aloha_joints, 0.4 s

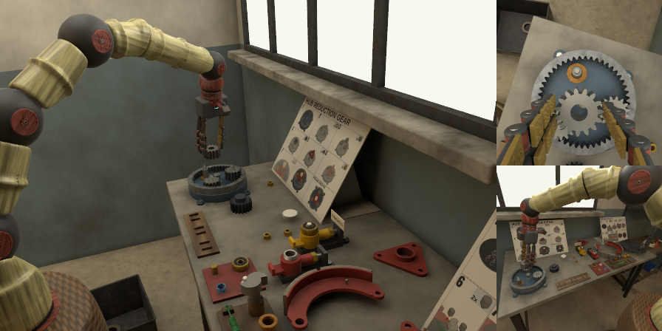R joints -16 30 20 63 14 62 -78, 725 259 965, 3 24 -97, 100 -5 2, 57. Torso joints 122. Camera 21 -829 1432, 57 73 -39, 76 -64 -8
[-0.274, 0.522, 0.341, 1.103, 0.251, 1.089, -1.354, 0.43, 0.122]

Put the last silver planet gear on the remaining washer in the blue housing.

[-0.372, 0.656, 0.307, 0.990, 0.168, 1.133, -1.291, 0.35, 0.122]
